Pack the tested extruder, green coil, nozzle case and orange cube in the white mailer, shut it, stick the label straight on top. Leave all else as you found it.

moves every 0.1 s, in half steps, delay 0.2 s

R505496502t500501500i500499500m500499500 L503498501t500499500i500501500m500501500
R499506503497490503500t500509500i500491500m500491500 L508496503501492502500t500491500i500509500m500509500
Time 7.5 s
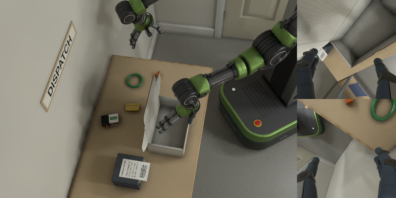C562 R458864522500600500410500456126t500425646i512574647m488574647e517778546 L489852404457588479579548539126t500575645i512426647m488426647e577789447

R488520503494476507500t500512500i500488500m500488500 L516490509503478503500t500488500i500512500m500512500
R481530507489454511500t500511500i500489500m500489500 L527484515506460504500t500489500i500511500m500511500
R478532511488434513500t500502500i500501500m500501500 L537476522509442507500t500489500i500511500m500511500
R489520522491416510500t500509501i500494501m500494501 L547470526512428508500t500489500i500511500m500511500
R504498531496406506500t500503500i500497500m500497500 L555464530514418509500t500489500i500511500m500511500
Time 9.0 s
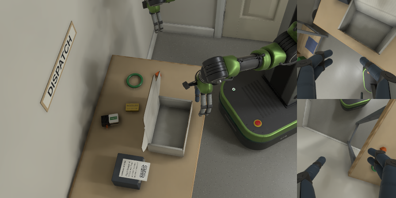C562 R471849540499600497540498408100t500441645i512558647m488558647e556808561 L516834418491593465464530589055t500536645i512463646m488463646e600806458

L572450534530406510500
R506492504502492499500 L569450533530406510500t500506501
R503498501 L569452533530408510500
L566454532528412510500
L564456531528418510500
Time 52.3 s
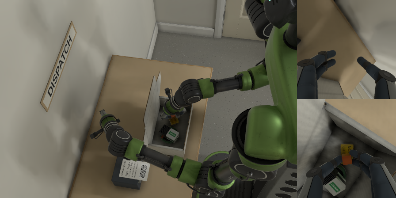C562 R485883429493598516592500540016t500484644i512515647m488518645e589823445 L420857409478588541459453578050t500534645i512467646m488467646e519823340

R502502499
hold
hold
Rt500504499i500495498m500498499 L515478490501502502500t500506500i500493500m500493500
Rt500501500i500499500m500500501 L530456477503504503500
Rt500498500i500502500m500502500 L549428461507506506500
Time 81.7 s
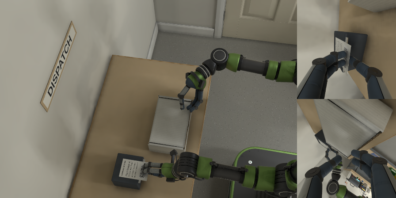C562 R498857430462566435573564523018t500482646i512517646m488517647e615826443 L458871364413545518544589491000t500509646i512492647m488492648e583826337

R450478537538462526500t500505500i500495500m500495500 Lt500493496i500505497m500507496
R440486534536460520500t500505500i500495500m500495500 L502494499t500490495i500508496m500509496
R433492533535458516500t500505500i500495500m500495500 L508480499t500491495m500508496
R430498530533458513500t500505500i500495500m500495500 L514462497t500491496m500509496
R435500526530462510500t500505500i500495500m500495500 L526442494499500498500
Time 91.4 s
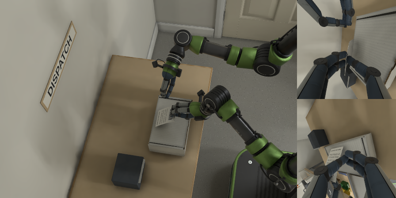C562 R478855441474582448536558573000t500496645i512505646m488505646e581821455 L488852416415550518549587490000t500507645i512494646m488494646e582826343

R500500496502500499500 L519538494t500495497i500507497m500505498
R496504474 L519536494t500498499i500502499m500502499
R489508446 L517534495t500501500i500499500m500499500
R486516417 L514524497t500502500i500498500m500498500
R482522402 Lt500504500i500497500m500497500
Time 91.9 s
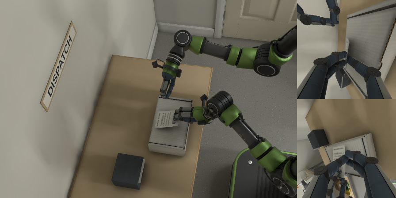C562 R477855438474582449537557573000t500496645i512505646m488505646e581821454 L492861416415550518549587490000t500507645i512493646m488493647e585826340

R487536408 Lt500505500i500495500m500495500
R491546424500500500500 Lt500507500i500494500m500494500
R498550451 Lt500507501
R502548471 Lt500506501m500497500
R503544486 Lt500504501
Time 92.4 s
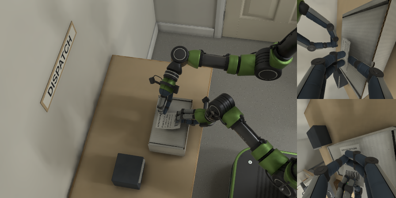C562 R474863421475582449537557574000t500496645i512505646m488505646e580821449 L493863415415550518549587491010t500515645i512487646m488487646e585826340

R504538494
R504526499
Rm500499500
R502514499 L500500500499502498500t500499500
L500498500499502496500
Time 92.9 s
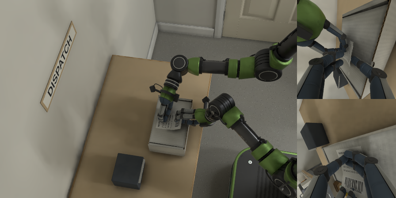C562 R474869420474582449536557573000t500495645i512502645m488502645e580821449 L493863415415550518549587490015t500519646i512486646m488486647e585826340

R501512497 L500498500500500494500t500498500
L499498498499500492500
L499498498499500492500t500498499
L500498500499500492500t500498499
L502498499499500492500t500498499
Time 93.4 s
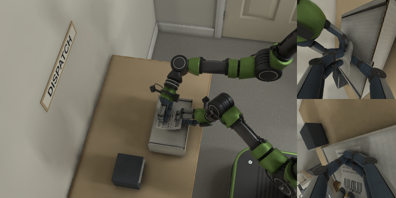C562 R474869420474582449536557574000t500494645i512501645m488501645e580821449 L493863415417553518552585490014t500517646i512486646m488486647e584826341

L502498499499500492500
Rt500503498i500503501m500502500 L502498499497500493500t500498500
L502498499497500493500
L502498499499500492500
Rt500503499m500502501 L502498499499500492500
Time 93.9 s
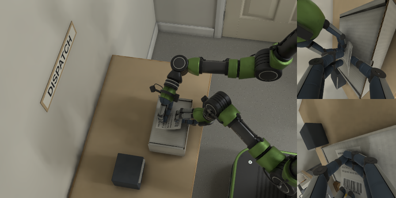C562 R474869420474582449537557574000t500494645i512501644m488501645e580821449 L493863415420558518556582489013t500516646i512486646m488486647e583826343

L502498499499500492500t500499499
L502498499499500492500
L501498497499500492500
Rt500503499
L503498497499500496500
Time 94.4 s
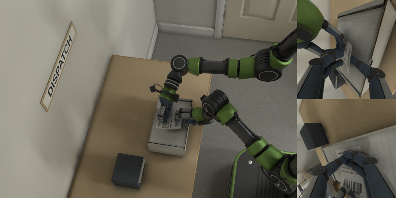C562 R474869420474582449537557574000t500494645i512501644m488501645e580821449 L493863415424563517561578488012t500515645i512486646m488486647e581826344

Rm500503501
L502498499499500498500t500501500
hold
Rt500502499
hold
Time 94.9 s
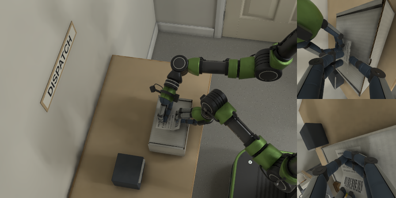C562 R474869420474582449537557574000t500494645i512501644m488502645e580821449 L493863415425564517563577487012t500515645i512486646m488486647e581826345

Ri500504502
hold
L506500498
L512500497
L517500495
R502510495 L523498493
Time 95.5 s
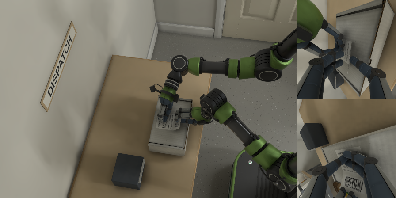C562 R474869420474582449537557574000t500494645i512501644m488502645e580821449 L494863415425564517563577487013t500516645i512486646m488486647e581826344

R500510483 L532494487
R496510469 L539488480t500505500i500495500m500495500
R496510458499498498500 L533480459t500508500i500491500m500491500
R496508458i500504501 L522472437t500504500i500495500m500495500
R502508482 L507466415t500509500i500490500m500490500
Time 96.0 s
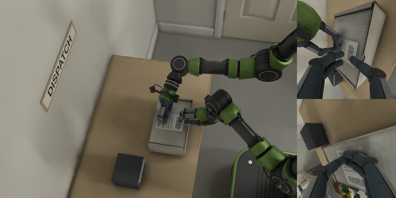C562 R474869418474582449537557574000t500494645i512502644m488502645e579820448 L499862413425564517563577487017t500518645i512484646m488484646e585826340

R507508512 L496464403t500513500i500487500m500487500
R513508538 L481460393
R516508556 L473458388t500507500
R516508562 L464458387
R515508559 L462460388
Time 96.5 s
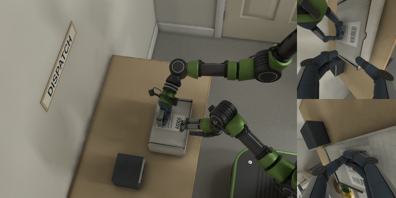C562 R474869419475582449536557574000t500494645i512501644m488502645e579821449 L498854393426564517563576487048t500534645i512468647m488468647e593826332

R511508543 L465464400
R508506525i500504502 L470470413
R504494511 L480478444
R509482505t500502499 L490488470
R526478500
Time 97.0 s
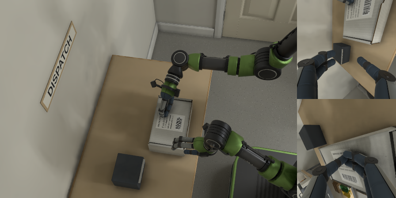C562 R475869426475582449536557574000t500494645i512501644m488502645e580821451 L492848375426565517563576487050t500534645i512467646m488467647e596826333

R545478495
R552490490
R548502490
R529516493
R516526496m500499500
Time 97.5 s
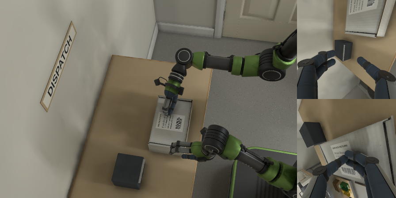C562 R483866425475582449537557574000t500495644i512505646m488504646e587823449 L491846372425564517563577487050t500534645i512467646m488467647e596826333

R506524500i500499500
R503514497t500502500
R500510483
R494508464i500502501
R491508445
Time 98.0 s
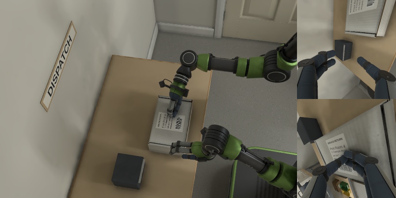C562 R484869425475582449536557574000t500494645i512502644m488502645e589823449 L491847373425564517563577487050t500534645i512467646m488467647e596826333

R489508435
R491508435
R493508438
R496508457
R499506475
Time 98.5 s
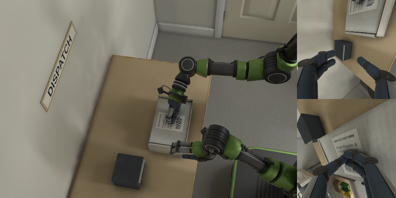C562 R482869415475582449536557574000t500494645i512502644m488502645e588823447 L491847372425564517563577487050t500534645i512467646m488467647e596826333

R501494487
R505482491
R526478490t500502499i500502501
R548480490
R558492490
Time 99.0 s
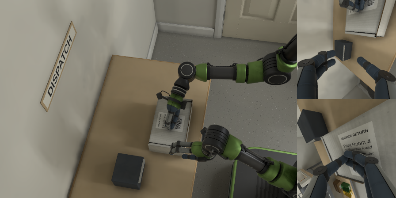C562 R482868411475582449536557574000t500495645i512504645m488504646e589824446 L491847372425564517563576487050t500534645i512467646m488467647e596826333

R552502490i500499500
R534516493
R516526498
R506524500
R503514503
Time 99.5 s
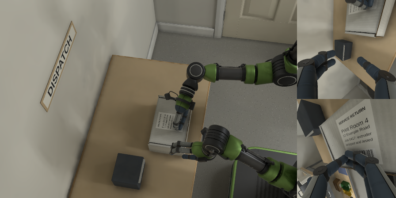C562 R491867409475582449536557574000t500495645i512505646m488504646e597825445 L491846372425564517563577487050t500534645i512467646m488467647e596826333

R505508517
R510508535t500503499
R512506551t500503499m500501500
R514506561
R514506563
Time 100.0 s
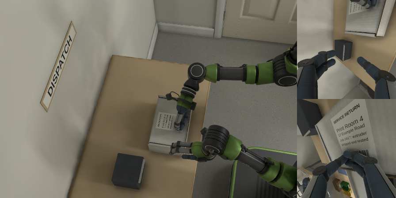C562 R492869413475582449536557574000t500494645i512501644m488502645e598825446 L491847372425564517563577487050t500534645i512467646m488467647e596826333

R513504559
R510504541t500503499
R508500525t500502499m500502501
R505478517t500496500i500509502m500508502
R505452524t500484501i500519503m500518503
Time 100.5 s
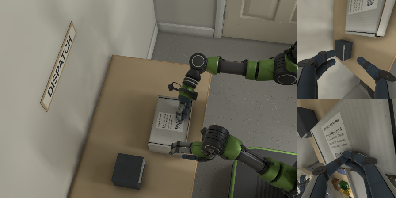C562 R493869422475582449536557574000t500494645i512501644m488502645e598825447 L491847372425564517563576487050t500534645i512467646m488467647e596826333

R508430546t500479500i500520501m500523501
R511420571t500480500i500520500m500520500
R515416597i500513500
R517414614t500495500m500506500
R518422611
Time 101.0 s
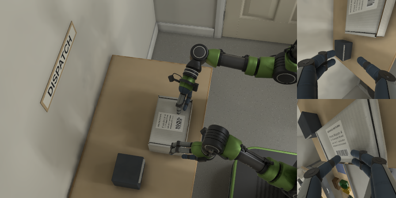C562 R495859431475582449536557574034t500473645i512523646m488524647e598825449 L491847372425564517563576487050t500534645i512467646m488467647e596826333

R516434595
R512456562
R506476532
Rt500501500
hold
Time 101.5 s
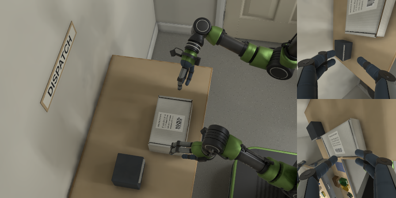C562 R497846450475582449536557574041t500470645i512528647m488528647e594824453 L491847373425564517563576487050t500534645i512467646m488467647e596826333

hold
R502500499
hold
hold
hold
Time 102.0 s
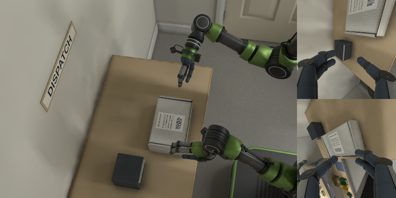C562 R497845451475582449536557574040t500471645i512528647m488528647e594824453 L491847372425564517563576487050t500534645i512467646m488467647e596826333

hold
hold
hold
hold
hold
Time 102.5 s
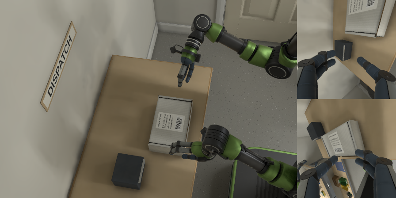C562 R497845451475582449536557574040t500471645i512528647m488528647e594824453 L491847372425564517563576487050t500534645i512467646m488467647e596826333

done
